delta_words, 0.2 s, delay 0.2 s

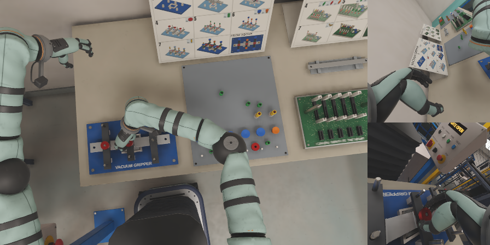R -200 982 97, 2 100 0, -74 1 -67, 22, tips 12 22 104, 20 57 105, 5 57 104. L -300 747 312, 0 100 0, -79 0 -62, 50, tips 13 -8 105, 20 -71 106, 5 -71 106. Base. Camera 1042, 0 99 17, 100 0 0

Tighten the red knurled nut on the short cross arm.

R right 1 up 1 near 1 cw 50 close 15t503513497i499492498m500496499 L up 1 near 1 tipaway 0t500500500i500499500m500499500
